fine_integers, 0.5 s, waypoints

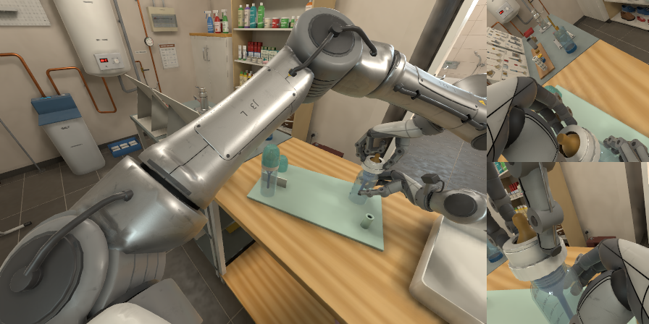R 723 62 79, -13 80 -58, 99 17 2, 47, tips 13 19 134, 25 82 135, 7 83 135, -11 80 131. L 723 65 179, 0 0 -100, -18 -98 0, 42, tips 14 -20 134, 26 -78 135, 6 -78 135, -11 -47 60. Base. Camera 123 57 500, 61 54 -58, 66 -75 0
72339,6161,7893,-14821,-17727,-7827,4750,1336,1890,13418,2514,8204,13512,663,8315,13523,-1104,7976,13077,72334,6460,17935,31246,-2797,-44,4193,1355,-1982,13378,2636,-7789,13516,621,-7800,13505,-1129,-4702,6009,0,0,0

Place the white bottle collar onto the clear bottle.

72338,6173,7673,-14818,-17742,-7832,3260,1436,5487,12418,2325,6243,13032,619,7040,13232,-1085,7519,13004,72370,6464,16695,31237,-2799,-57,2718,1556,-5484,12326,2357,-5951,13014,595,-6165,12962,-1128,-4708,6009,2,3,5
